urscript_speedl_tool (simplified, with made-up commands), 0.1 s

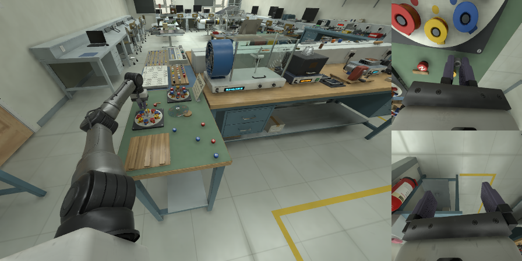R 373 275 -489, 0 100 0, -36 0 93, 94. L -346 483 721, 0 100 0, -99 0 -15, 15. Base. Head 69 45. Camera 511, 0 70 71, 100 0 0

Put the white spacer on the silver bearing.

right: speedl(in_tool([0.000, 0.000, 0.000, 0.00, 0.00, 0.00]), a=5)
right: rq_move(0)
left: speedl(in_tool([0.137, -0.065, -0.170, 0.00, 0.00, 0.00]), a=5)
left: rq_move(254)
set_base([0.000, 0.000, 0.00])
set_head([0.00, 0.00])
